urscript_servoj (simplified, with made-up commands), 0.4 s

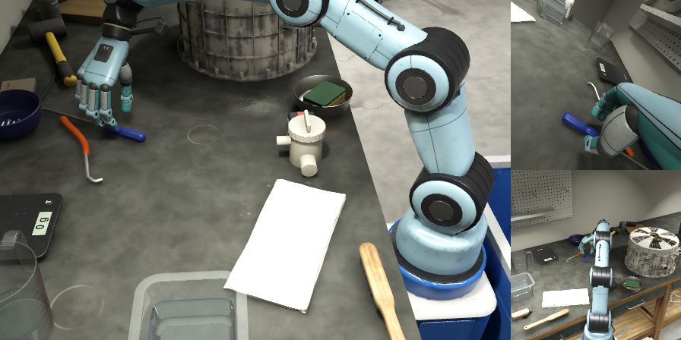R joints 34 21 36 51 37 79 -106, 907 -294 57, 0 0 -100, 46 89 0, 42, tips 18 26 148, 25 85 149, 4 86 149, -15 86 145, -33 88 130. Camera 641 765 781, -3 -76 -65, -100 5 -1
servoj([0.5860, 0.3729, 0.6298, 0.8874, 0.6510, 1.3815, -1.8515])
rq_move(161)
set_thumb([0.018, 0.026, 0.148])
set_index([0.025, 0.085, 0.149])
set_middle([0.004, 0.086, 0.149])
set_ring([-0.015, 0.086, 0.145])
set_little([-0.033, 0.088, 0.130])

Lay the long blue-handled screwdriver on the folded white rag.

servoj([0.5872, 0.3877, 0.6615, 0.9021, 0.6593, 1.3327, -1.8917])
set_index([0.025, 0.086, 0.149])
set_little([-0.032, 0.088, 0.130])
